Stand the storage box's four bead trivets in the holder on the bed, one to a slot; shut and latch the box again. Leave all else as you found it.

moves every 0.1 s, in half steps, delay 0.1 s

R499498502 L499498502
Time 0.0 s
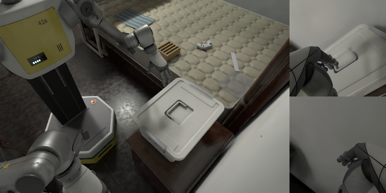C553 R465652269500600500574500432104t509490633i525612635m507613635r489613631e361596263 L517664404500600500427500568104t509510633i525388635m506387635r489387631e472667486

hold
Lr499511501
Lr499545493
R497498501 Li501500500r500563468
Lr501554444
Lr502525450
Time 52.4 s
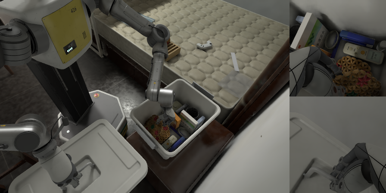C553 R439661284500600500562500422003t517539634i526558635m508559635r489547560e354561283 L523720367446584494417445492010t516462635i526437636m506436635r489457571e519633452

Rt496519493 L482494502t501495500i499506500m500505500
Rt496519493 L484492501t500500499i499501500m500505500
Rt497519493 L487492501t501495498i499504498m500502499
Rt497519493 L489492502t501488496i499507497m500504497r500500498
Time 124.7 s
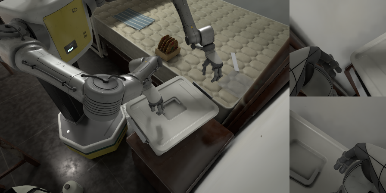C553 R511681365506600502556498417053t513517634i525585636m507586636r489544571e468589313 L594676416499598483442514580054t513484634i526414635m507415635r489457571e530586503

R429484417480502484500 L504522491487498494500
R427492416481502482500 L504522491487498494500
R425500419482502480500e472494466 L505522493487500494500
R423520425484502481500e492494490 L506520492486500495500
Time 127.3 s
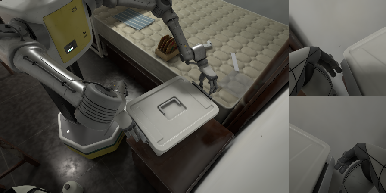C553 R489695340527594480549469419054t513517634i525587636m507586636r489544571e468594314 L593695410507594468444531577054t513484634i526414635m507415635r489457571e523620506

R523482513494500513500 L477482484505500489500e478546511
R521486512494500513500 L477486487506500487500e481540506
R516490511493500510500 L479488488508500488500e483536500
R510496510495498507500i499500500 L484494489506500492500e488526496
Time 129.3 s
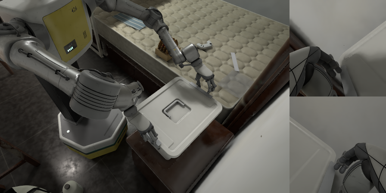C553 R507692332520595477565470431054t513516634i525586636m507586636r489544571e467582312 L591692409521595477437531572055t513486634i526415635m507415635r489457571e513638509

R529496483499496497500 L492498490499490502500
R529496483501496498500 L494498491497490501500t501493500
R526496487502496497500 L494498491497490501500
R519496494
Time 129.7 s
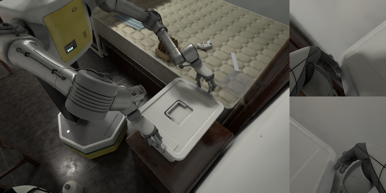C553 R511692328521595478569470434053t513517634i525586636m507586636r489544571e466581310 L591692409523595479434531568053t513484634i526415635m507415635r489457571e511641508

R510496500
R505496503501502498500 Lt501495499
hold
R502492501 L494492491
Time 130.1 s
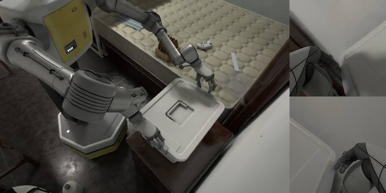C553 R512692326522595478570469435053t513517634i525586636m507586636r489544571e465581310 L591692409523595479433531567053t513483634i526415635m507415635r489457571e511641508

R490468490t501506500 L507468505
R474440477 L519440522499498502500
R457420485503502499500t500502500 L509420540501498503500t500498500
R448420505505502503500t499496500 L487418547504498505500t499503500
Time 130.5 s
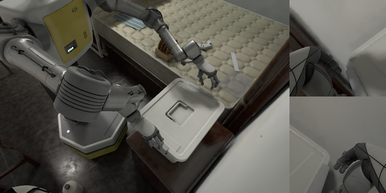C553 R508682324522595479569469434048t514522634i525586636m507586636r489544571e461572306 L594682413522595479432531566049t514479633i526415635m507415635r489457571e514634512

R441428530505502506500t499494500 L465426554505500506500t499505501
R433440544506502509500 L452438562507500507500
R430446552506500509500 L445446566508500510500
R428446552509500508500 L442448567508500510500
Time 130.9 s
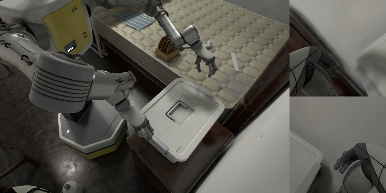C553 R496669332518597483570475433053t513517634i525586636m507586636r489544571e457560305 L585669426518597483430525567053t513484634i526415635m507415635r489457571e512621527

R428448552509500508500 L442446567508500510500e480422564
R433452548507500507500 L444450561509500508500e480420557
R457468531504500505500 L463466540e486448534
R480488511502500504500 L484486516502502504500
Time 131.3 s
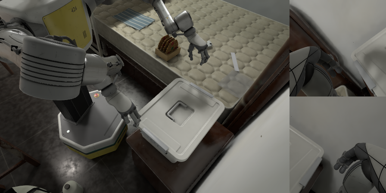C553 R483660341514598487571481432053t513516634i525585636m507586636r489544571e456554306 L575660438514598488429519568054t513484634i526415635m507415635r489457571e507608538

hold
hold
hold
hold
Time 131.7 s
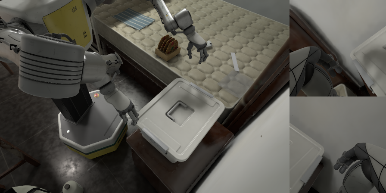C553 R483660341512598488571483432053t513516634i525585636m507586636r489544571e455554306 L575660438512598488429518569054t513484634i526415635m507415635r489457571e507607539

R496498502
L500498500
hold
hold
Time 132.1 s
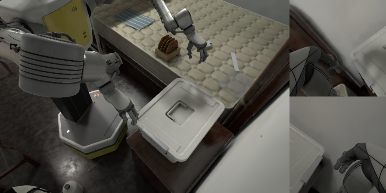C553 R483660342512598488571483432053t513516634i525585636m507586636r489544571e456554306 L575660438512598488429518569054t513484634i526415635m507415635r489457571e507607539

L497496501
hold
hold
hold
hold
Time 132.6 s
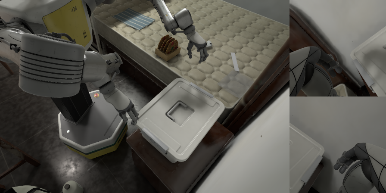C553 R483660342512598488571483432053t513516634i525585636m507586636r489544571e456554306 L575660438512598488429518569054t513484634i526415635m507415635r489457571e507607539

hold
hold
hold
hold
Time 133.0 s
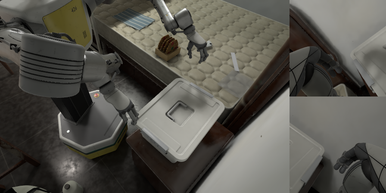C553 R483660342512598488571483432053t513516634i525585636m507586636r489544571e456554306 L575660438512598488429518569054t513484634i526415635m507415635r489457571e507607539

hold
hold
hold
hold
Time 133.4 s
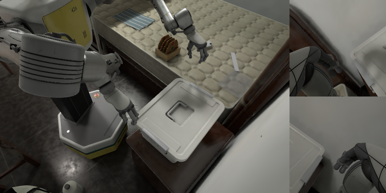C553 R483660342512598488571483432053t513516634i525585636m507586636r489544571e456554306 L575660438512598488429518569054t513484634i526415635m507415635r489457571e507607539

done
